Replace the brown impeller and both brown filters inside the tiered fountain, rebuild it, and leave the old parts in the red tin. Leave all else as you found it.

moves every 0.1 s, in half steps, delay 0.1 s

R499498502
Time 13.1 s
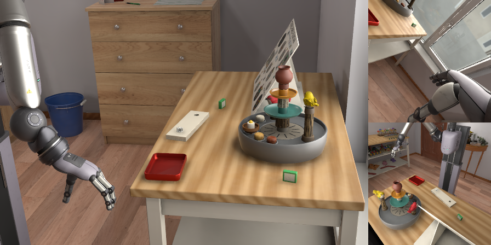C523 R445636473500600500599500486080t513490603i518589604m503590605r489590602e403535517

B504501503
B513505511
B525511521
B536516530
B546520538
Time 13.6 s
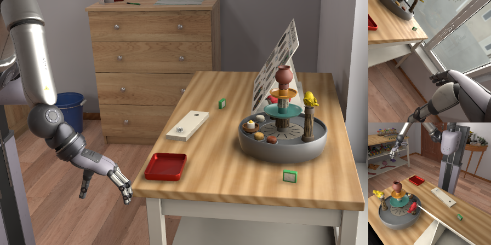C523 R457636479501600500600500490080t513490603i518589604m503590605r489590602e411535520

B553524544
B556526547
B556526547
B553524545
B548522541
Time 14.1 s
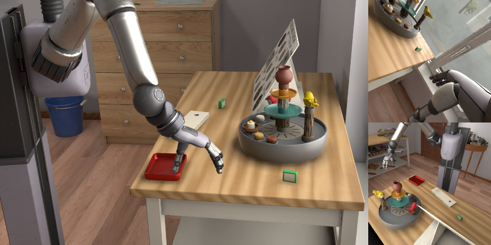C523 R506636508500600500600500507080t513490603i518589604m503590605r489590602e451535540

B541518535
B531513526
B519508516
hold
hold
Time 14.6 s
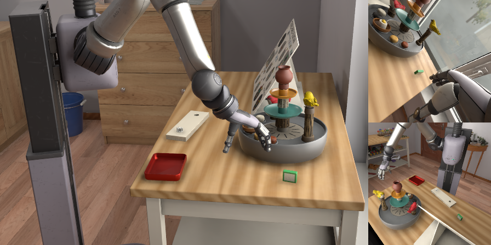C523 R532636529499600500599501517080t513490603i518589604m503590605r489590602e478535558

hold
hold
hold
hold
hold
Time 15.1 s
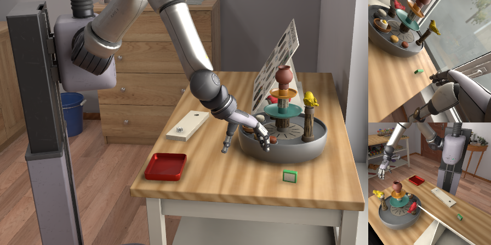C523 R532636528500600500599500517080t513490603i518589604m503590605r489590602e478535558

hold
R506488513500494500500t500505501i500495501m500495500r500495500
R512476529500486500500t500512501i500488501m500488500r500488500
R524458553501472498500i500487501m500488500r500488500
R532444569501462498500t500505500i500496500m500490500r500490500
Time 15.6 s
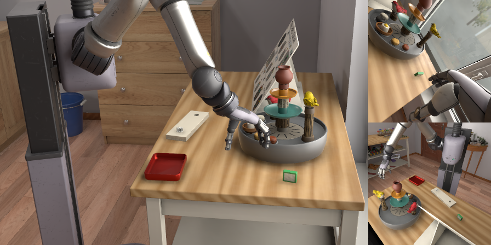C523 R532634530500600500598500520077t513495604i518583606m503585605r490585602e478535559

R540434583501456498500t500504500i500497500
R542428588501454498500t500507500i500497500m500498500r500498500
R543426591501452498500t501526499i500486500m500494500
R543426591501450498500t500506500i500498500m500498500
R544426589501450498500t500495500i500502500m500501500
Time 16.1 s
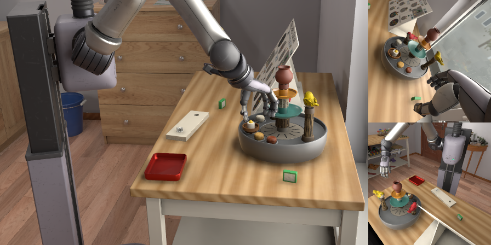C523 R542620548501600501586498551044t513514605i518569606m503573605r490575602e478531570

R544428589501452498500m500503500e503498531
R544428589501452498500m500502500e504500527
R543428591501452498500e507504525
R543428591501452498500
R543432591501452498500
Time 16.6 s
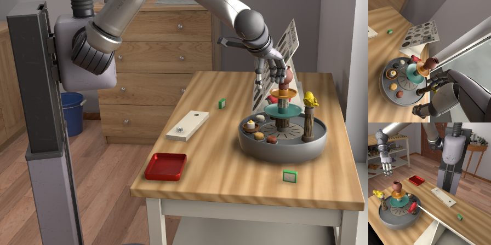C523 R551605566502600502563497578058t513504605i518574606m503575605r490575602e479531577

R543440591501452498500
R543450591501452496500
R544462589501452496500
R543474586503454497500
R537484575503460499500
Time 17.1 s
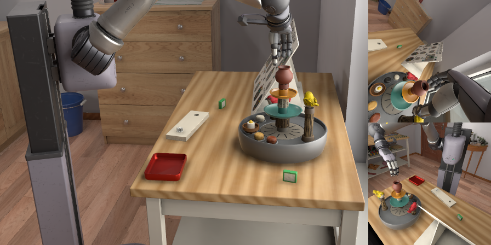C523 R561594585503600503532496595058t513504605i518574606m503575605r490575602e485536581

R527492561503468499500
R515496538501480498500
R505498519
hold
hold
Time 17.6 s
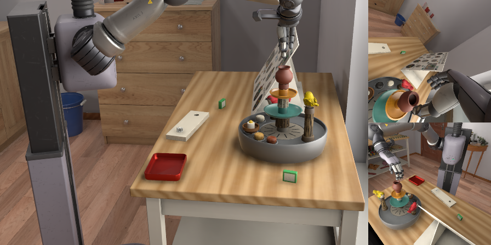C523 R566593594503600504515496599058t513504605i518574606m503575605r490575602e492545582

R497498501500500500500
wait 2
R497512501
R497528501
R497548501
R497560501
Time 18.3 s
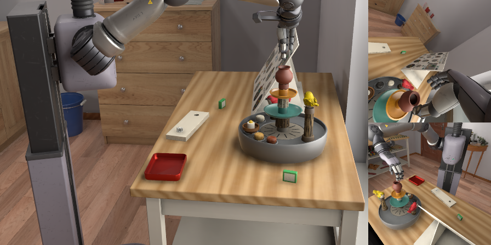C523 R566595594503600504515495599058t513504605i518574606m503575605r490575602e492546583

R497566501
R496568500e510514497
R495568502e510516496
R496568500
R496560500
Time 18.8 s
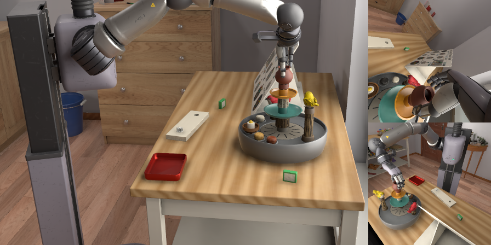C523 R566607594503600504514495599058t513504605i518574606m503575605r490575602e494548583

R496550500
R497532501
hold
hold
hold
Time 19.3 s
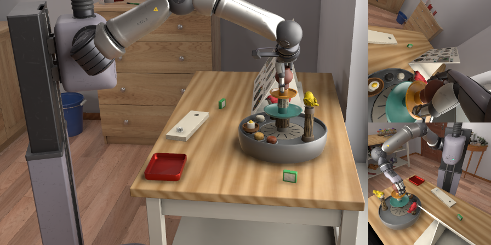C523 R565618594502600504514495599058t513504605i518574606m503575605r490575602e496551583

hold
hold
R497498503
R494496504
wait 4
Rt500504500i500497500m500495500r500495500
hold
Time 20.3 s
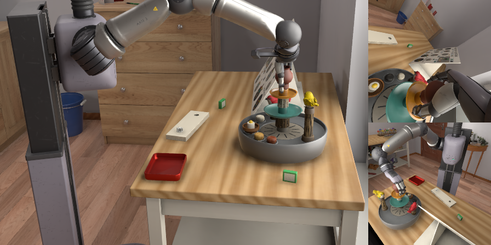C523 R565618594503600504515495599058t513504605i518574606m503575605r490575602e495551583

Rt500504500m500495500r500495500
Rt500504500i500497500m500495500r500495500
Ri500496500m500495500r500495500
Rt500503500m500495500r500495500
Rt500504500i500496500m500495500r500495500
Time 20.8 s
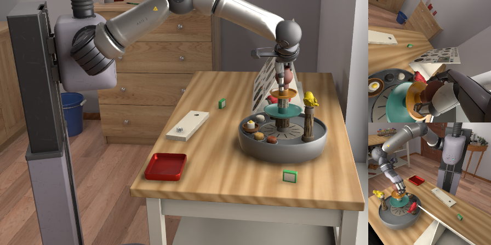C523 R565618594503600504514495599048t513509605i518571606m503568605r490569602e495551583

Rt500504500i500495500m500495500r500495500
Rt500504500i500495500m500495500r500495500
Rt500504500i500494500m500495500r500495500
Rt500504500i500494500m500495500r500495500
Rt500505500i500493500m500495500r500495500
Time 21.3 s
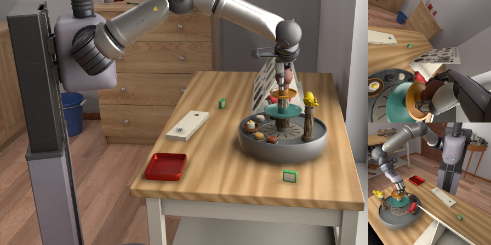C523 R565618594503600504514495599034t513514605i518563606m503560605r490560602e495551583

Rt500505500i500493500m500495500r500495500
Rt500500499i500493500m500499500r500495500
Ri500493499r500495500
Rt500506499i500497499m500497499r500495500
Rt501516497i500495498m500495498
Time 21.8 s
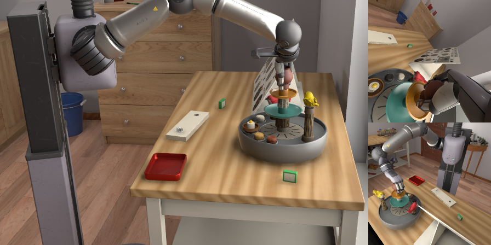C523 R565618594503600504514495599026t513517605i518554606m503557606r490553602e495551583

Rt502522495i500493497m500494498
Rt501515497i500493498
Rt500512497m500493497r500498499
Ri499493498
hold
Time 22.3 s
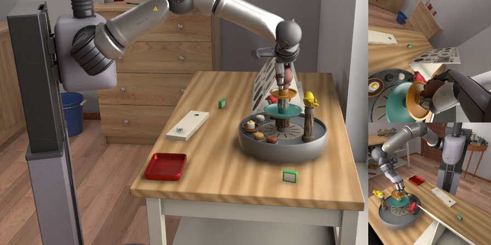C523 R565618594503600505514495599020t514522604i518553605m503557606r489550602e495551583

hold
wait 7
R497494501
R497488501
R499482504
R499478504t499511497
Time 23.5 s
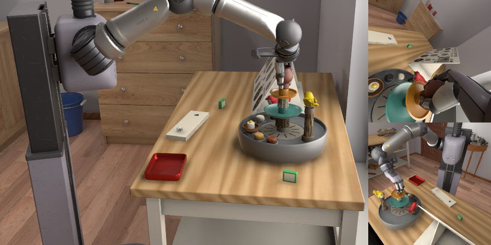C523 R565618594502600505514495599020t514522604i518552605m503556605r489550602e495551583

R499478504t499513497m501492497
Rt499516496i499491497m501491497
R497488503t500518495i499490497
hold
Ri500491497
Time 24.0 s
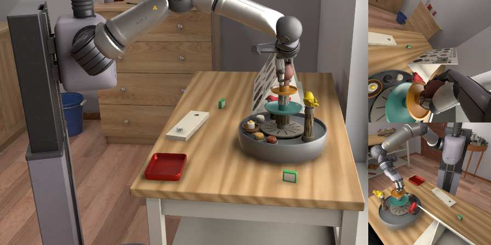C523 R565615594503600504515495599019t513522604i517552605m503556605r489550602e495550583

hold
R496494500
R496492500
R497484503
R498472506
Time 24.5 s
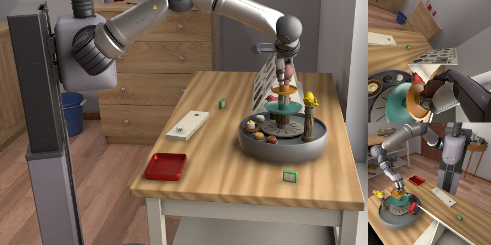C523 R565615594502600504514495599019t513522604i518552604m503556605r489550602e495550583

R497462507
R497454507
R495444507
R495436507
R493430506
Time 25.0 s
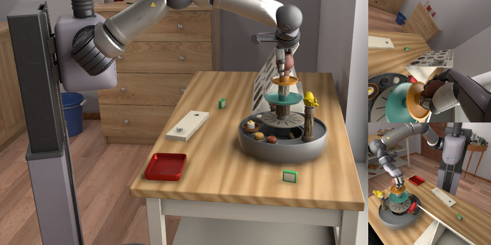C523 R565607595503600504514495599019t513522604i518552604m503556605r489550602e493548584

R490430504
R474440494
R454456479e464452492
R434472465t500517495i499492498m500490496r501497499e453442488
R421482455
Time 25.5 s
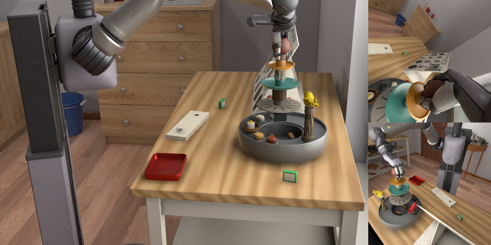C523 R561596593503600504515495599019t513522604i518551604m503556605r489550602e489542584

R412490450
R411492449r500495498
R410494451500498500500
R408496454499496502500
R406508466497488501500e449464488
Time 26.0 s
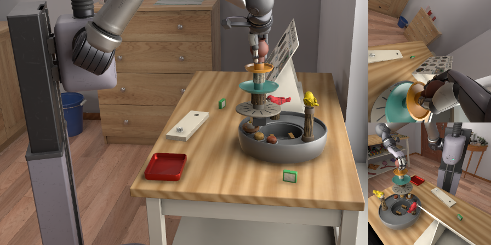C523 R545595584503600505515495599019t513522604i517552605m503556605r489549602e477530582

R403522483497478501500e454470492
R406536508497466501500e466478499
R412548525497458501500e477486508
R416554537496454500500e487492521
R420556539496454500500e495500539
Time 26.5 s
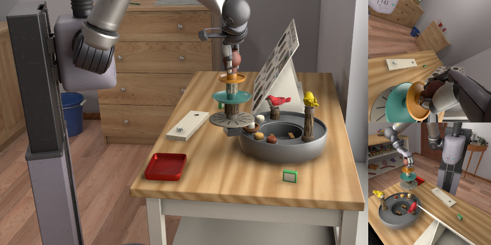C523 R525602582502600504494497600019t513522604i517552605m503556605r489548602e469524581

R424552538497456503500e498502542
R430548534497460503500
R446536528497468501500
R459526520498478499500
R476512512500486500500
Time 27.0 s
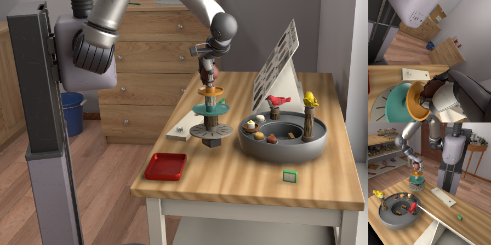C523 R512612588500600502468499595019t513522604i517552605m503556605r489548602e468524587

hold
Rt499517496r501496498
hold
hold
hold
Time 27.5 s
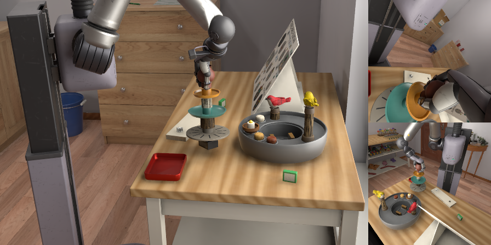C523 R509614589500600502462498593019t513522604i517552605m503556605r489548602e468524588

hold
R499506504t500526490i500487495m501487494r501495498
R499516504t501528489i500485495
R497524503t501529489
R497526501t500527489i499487495
R497524501m501486493
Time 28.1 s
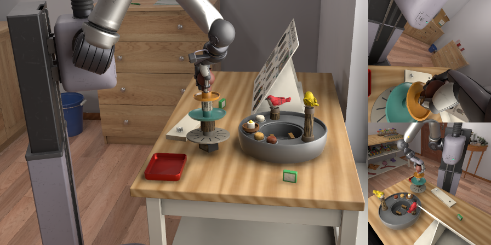C523 R509617590500600502462498593017t513523604i519550604m503556605r489549602e469525588

R499520502
R499516502i498489496m501486494
R499514502
R499514502
hold
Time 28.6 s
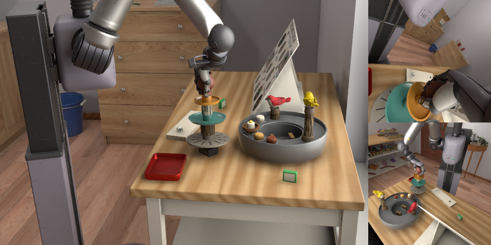C523 R509620590500600502462498593017t513523603i518549604m504555605r489549601e471526587

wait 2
R499504502t500524492i500492498m500488495
R498498499500500500500t500522493i500494498
R499494493504500500500t500520494m500489495
R499490487508500501500t499519494i499495498
R500486483510500502500
R502480486510500502500t499518495i499496499m501490496
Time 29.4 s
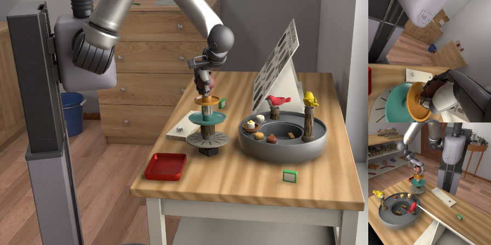C523 R508620589501600504462497593017t513522604i518549604m503555605r489548601e471526586

R499468493
R497458503
R493460527500492500500e477486510
R492470553500484500500t499517495
R488484584500476500500
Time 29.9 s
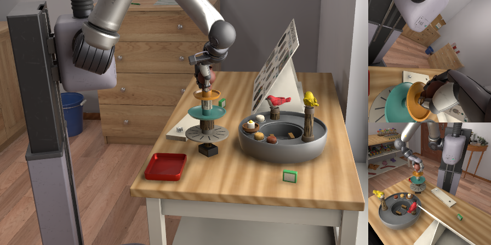C523 R509614588500600508462492592018t513522604i517550604m503555605r489548602e469524584

R490494606500470500500
R502504624500462500500i500496499
R519514629500458500500
R546524620502458501500
R566532604502460501500
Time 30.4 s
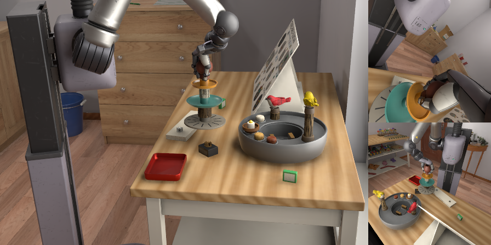C523 R509613609498600508442492581018t513522604i518550604m503555605r489548602e469526595

R572534583503466499500
R566530566501472498500
R551522549501480498500
R536514534501486498500
R519506518
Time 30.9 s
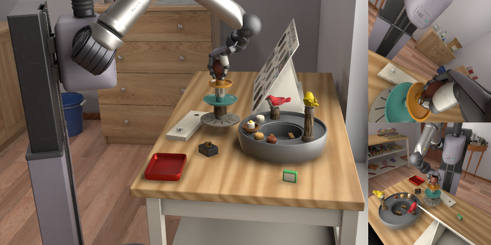C523 R522620626495600507424492565018t513522604i518550604m503555605r489548602e482539603

R508502507501496498500
R501498503
hold
hold
R496504499e504500491
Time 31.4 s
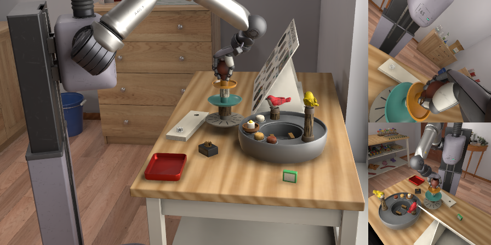C523 R525622628496600507422492562018t513522604i518550604m503555605r489548602e485542604

R495512496503500499500
R496520494
R496520494503500497500
R496516499
R496512500
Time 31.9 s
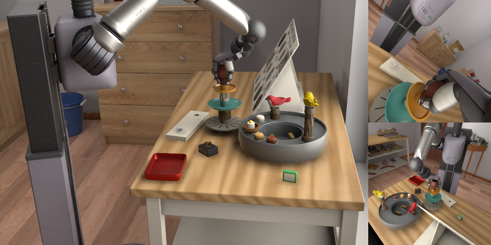C523 R525625627496600509422492562018t513522604i518550604m503555605r489548602e486543603

R497506501
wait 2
R497502501t498513497i499497499m501492497r501496498
Rt499504499i500499500m500497499r500499499
Rt500499500i500501500m500501500r500501500
Rt500498500i500502500m500502500r500502500
Rt500497500i500504500m500503500r500504500
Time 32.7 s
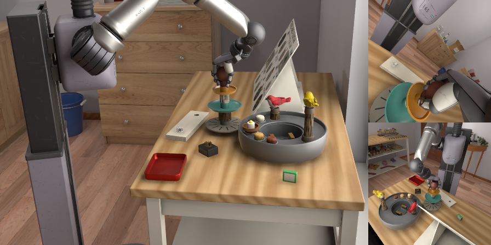C523 R524626627497600509422492562020t513520604i518550604m503556605r489549601e486543603

Rt500496500i500505500m500504500r500505500
Rt500488500i500517501m500512500r499520500
Rt500485500i500521501m500516500r500519501
Rr501515501
Rt500494500m500507500r501509500
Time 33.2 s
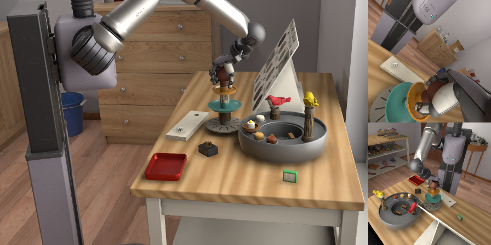C523 R524627627497600509422492561049t513508604i518569606m503570605r489568602e486543603

hold
hold
hold
Rr500501500
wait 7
R500492500
R500486500
R499478502
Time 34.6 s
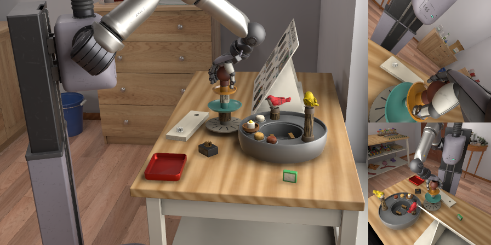C523 R524626627497600509422492561057t513504604i518574605m503574605r489575602e486543603

R497470501
R497456501
R497444501
R497434501
R497430501
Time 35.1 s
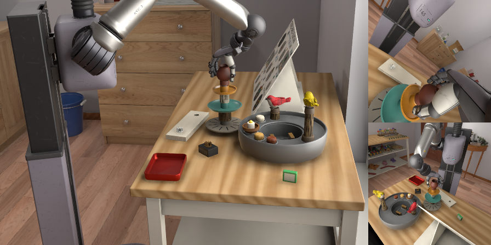C523 R525620627497600509422492561057t513504604i518574605m503574605r489575602e484540602

R497436501
R499448502
R499468502
hold
hold
